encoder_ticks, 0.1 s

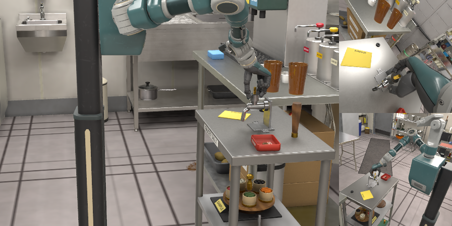R joints 109 31 -134 114 -133 33 -105, 506 -17 129, -1 -1 -100, 82 58 -1, 40, tips 15 20 124, 23 74 125, 7 74 125, -10 40 66, -22 40 59. Torso joints 780. Base. Camera 115 -1923 652, 4 95 -30, 100 -4 1
3292,2406,528,3350,537,2422,855,40,15,20,124,23,74,125,7,74,125,-10,40,66,-22,40,59,780,0,0,2048

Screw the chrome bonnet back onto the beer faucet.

3291,2405,528,3347,538,2420,855,39,15,20,124,23,74,125,7,74,125,-10,40,66,-22,40,59,780,0,0,2048
